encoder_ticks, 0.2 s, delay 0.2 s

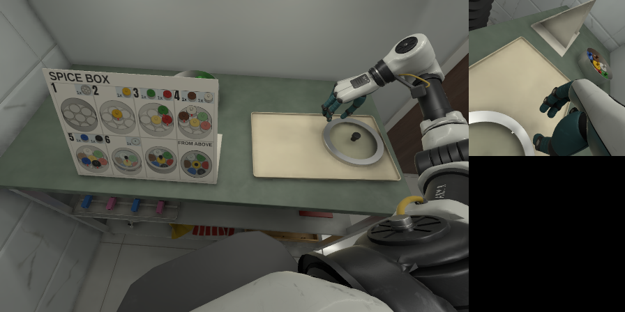R joints 26 64 53 -86 101 79, 399 -516 105, 1 1 -100, 29 96 2, 33, tips 15 23 124, 24 71 126, 6 70 125, -10 40 66, -21 39 59. Torso joints 287. Base. Camera 98 -34 591, 48 -22 -85, -37 -93 3
2341,2772,2656,1067,3198,2944,33,15,23,124,24,71,126,6,70,125,-10,40,66,-21,39,59,287,0,0,2048

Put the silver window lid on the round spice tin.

2323,2811,2490,1051,3237,2741,33,15,23,124,23,71,126,6,71,125,-10,40,66,-21,39,59,287,0,0,2048
